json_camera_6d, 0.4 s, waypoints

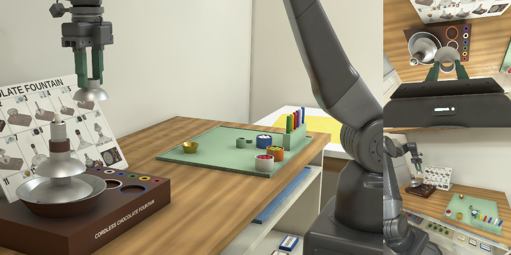R -213 -99 1073, 0 97 24, 47 -21 86, 39. Base. Camera 1296, 0 -97 -23
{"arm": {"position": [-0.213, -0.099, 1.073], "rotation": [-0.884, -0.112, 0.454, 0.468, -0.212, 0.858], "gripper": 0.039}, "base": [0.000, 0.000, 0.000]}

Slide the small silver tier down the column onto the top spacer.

{"arm": {"position": [-0.258, -0.079, 0.972], "rotation": [-0.884, -0.112, 0.454, 0.467, -0.208, 0.859], "gripper": 0.031}, "base": [0.000, 0.000, 0.000]}
